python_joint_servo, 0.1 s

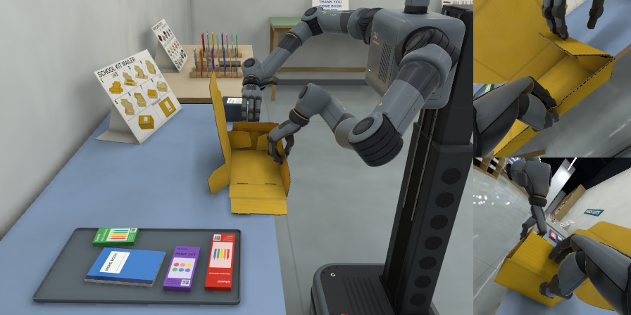R joints 63 74 -94 100 -13 38 71, 498 -106 963, 3 37 -93, 7 92 38, 51, tips 17 13 123, 27 80 125, 6 81 125, -16 81 121. L joints 40 51 -78 133 18 -85 90, 412 48 900, -12 0 -99, -99 4 12, 0, tips 17 -38 123, 24 -53 124, 6 -53 124, -13 -51 121. Torso joints 713. Base. Camera 547 1212 1470, 1 -90 -44, -100 -1 0
right.servo_j([1.099, 1.295, -1.639, 1.739, -0.225, 0.662, 1.241])
right.gripper.move(0.051)
right.move_thumb(0.017, 0.013, 0.123)
right.move_index(0.027, 0.080, 0.125)
right.move_middle(0.006, 0.081, 0.125)
right.move_ring(-0.016, 0.081, 0.121)
left.servo_j([0.698, 0.889, -1.355, 2.318, 0.309, -1.480, 1.564])
left.gripper.move(0.000)
left.move_thumb(0.017, -0.038, 0.123)
left.move_index(0.024, -0.053, 0.124)
left.move_middle(0.006, -0.053, 0.124)
left.move_ring(-0.013, -0.051, 0.121)
torso.move(0.713)
base.move(0.000, 0.000, 0.000)

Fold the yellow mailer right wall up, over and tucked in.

right.servo_j([1.099, 1.292, -1.641, 1.738, -0.227, 0.660, 1.242])
right.move_index(0.027, 0.082, 0.125)
right.move_ring(-0.015, 0.082, 0.121)
left.servo_j([0.729, 0.891, -1.328, 2.301, 0.415, -1.468, 1.544])
left.move_thumb(0.020, -0.062, 0.112)
left.move_index(0.023, -0.040, 0.118)
left.move_middle(0.006, -0.046, 0.120)
left.move_ring(-0.012, -0.045, 0.119)
